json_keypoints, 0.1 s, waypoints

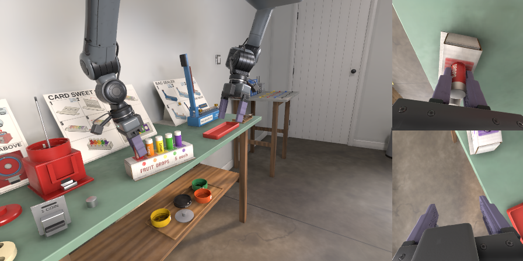R 111 137 994, 13 31 -94, 93 -38 0, 78. L 327 399 927, -11 -25 -96, 93 -37 -1, 24. Base. Camera -160 842 1176, 49 -82 -29, -87 -50 -6
{"right": {"points": [95.6, 98.9, 1107.4, 65.3, 154.9, 994.5, 156.3, 118.1, 994.5]}, "left": {"points": [339.7, 428.9, 1042.9, 347.4, 390.6, 927.3, 306.3, 407.2, 927.6]}, "base": [0.0, 0.0, 0.000]}

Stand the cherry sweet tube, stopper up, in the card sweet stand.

{"right": {"points": [94.6, 98.7, 1107.2, 65.7, 155.4, 994.2, 156.3, 117.5, 994.7]}, "left": {"points": [339.4, 428.9, 1043.3, 360.4, 385.4, 927.6, 293.1, 412.1, 928.0]}, "base": [0.1, 0.4, 0.000]}
